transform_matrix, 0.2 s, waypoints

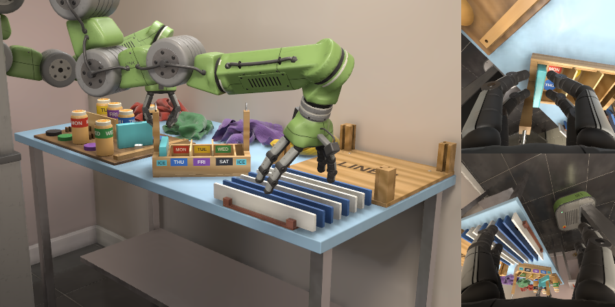R 289 -607 156, 11 33 -94, -95 31 0, 126, tips 18 -74 147, 18 74 147, -18 74 147, -18 -74 147. L 476 54 132, -5 -7 -100, 81 -59 0, 27, tips 18 21 147, 18 -22 147, -18 -22 146, -18 22 146. Base. Camera -622 -1323 532, 68 68 -27, 70 -71 0
right matrix: -0.292 -0.950 0.107 0.289 -0.890 0.311 0.333 -0.607 -0.349 0.001 -0.937 0.156; gripper: 0.126; thumb: 0.018 -0.074 0.147; index: 0.018 0.074 0.147; middle: -0.018 0.074 0.147; ring: -0.018 -0.074 0.147
left matrix: 0.586 0.808 -0.054 0.476 0.805 -0.589 -0.072 0.054 -0.090 -0.002 -0.996 0.132; gripper: 0.027; thumb: 0.018 0.021 0.147; index: 0.018 -0.022 0.147; middle: -0.018 -0.022 0.146; ring: -0.018 0.022 0.146
base: 0.000 0.000 0.000

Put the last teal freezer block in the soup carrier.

right matrix: -0.292 -0.950 0.107 0.289 -0.890 0.311 0.332 -0.606 -0.349 0.001 -0.937 0.157
left matrix: 0.324 0.945 -0.036 0.483 0.940 -0.326 -0.098 0.089 -0.104 -0.003 -0.995 0.152; gripper: 0.026; thumb: 0.018 0.020 0.146; index: 0.018 -0.021 0.147; middle: -0.018 -0.021 0.146; ring: -0.018 0.021 0.147
